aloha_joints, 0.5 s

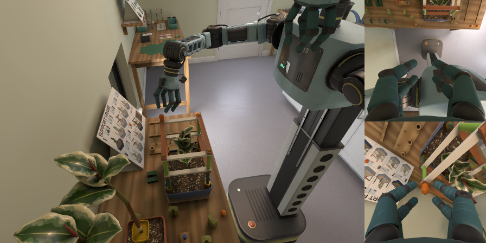R joints 77 31 -74 87 -106 77 105, 578 -73 356, 27 25 -93, -63 77 3, 31, tips 18 -24 131, 19 23 131, -19 23 131, -19 -23 131. L joints 157 47 -93 116 -27 107 -11, 225 141 654, 0 0 -100, 0 -100 0, 30, tips 19 23 131, 19 -23 131, -19 -23 131, -19 23 131. Torso joints 822. Base. Camera 564 592 834, -6 -76 -65, -99 12 -6
[2.738, 0.812, -1.631, 2.033, -0.469, 1.868, -0.193, 0.27, 0.019, 0.023, 0.131, 0.019, -0.023, 0.131, -0.019, -0.023, 0.131, -0.019, 0.023, 0.131, 1.346, 0.549, -1.291, 1.525, -1.842, 1.347, 1.826, 0.28, 0.018, -0.024, 0.131, 0.019, 0.023, 0.131, -0.019, 0.023, 0.131, -0.019, -0.023, 0.131, 0.822, 0.000, 0.000, 0.000]

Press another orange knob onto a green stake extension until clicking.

[2.737, 0.811, -1.632, 2.032, -0.472, 1.868, -0.195, 0.27, 0.019, 0.023, 0.130, 0.019, -0.023, 0.132, -0.019, -0.023, 0.132, -0.019, 0.023, 0.131, 1.121, 0.981, -1.285, 1.821, -1.631, 1.233, 1.026, 0.27, 0.018, -0.024, 0.131, 0.019, 0.023, 0.131, -0.019, 0.023, 0.131, -0.019, -0.023, 0.131, 0.822, 0.000, 0.000, 0.000]
